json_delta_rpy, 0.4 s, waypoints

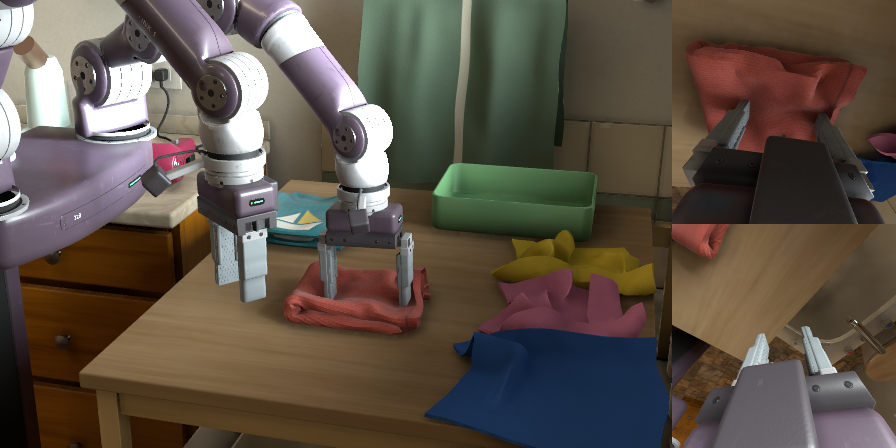R 456 -268 941, 0 0 -100, 77 -64 0, 49. L 543 -28 834, 4 -1 -100, 100 0 4, 94. Base. Camera 850 -1221 1383, -26 90 -34, 96 28 -1

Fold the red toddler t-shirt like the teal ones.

{"right": {"position": {"x": 0.3, "y": -0.1, "z": -0.2}, "rotation": {"roll": 0.0, "pitch": -0.2, "yaw": 0.1}}, "left": {"position": {"x": 1.9, "y": 0.6, "z": 2.0}, "rotation": {"roll": 0.3, "pitch": -1.2, "yaw": -0.1}, "grip": 0.97}, "base": {"forward": 0.3, "left": 0.4, "turn_left": 0.0}}
